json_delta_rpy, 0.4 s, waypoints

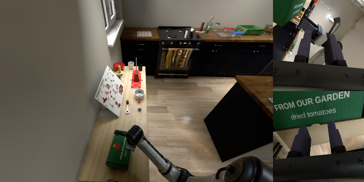R 414 -201 122, 14 10 -99, 58 -82 0, 35. L 336 -9 156, 72 -68 -12, 35 20 92, 28. Base. Camera 217 -57 864, 49 -50 -72, -71 -70 0

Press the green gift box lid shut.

{"right": {"position": {"x": -43.6, "y": -3.2, "z": 50.0}, "rotation": {"roll": 8.2, "pitch": -11.5, "yaw": -0.8}, "grip": 0.99}, "left": {"position": {"x": -8.5, "y": 10.5, "z": 7.5}, "rotation": {"roll": 0.1, "pitch": 0.1, "yaw": -0.4}, "grip": 0.91}, "base": {"forward": 0.1, "left": 0.1, "turn_left": 0.0}}
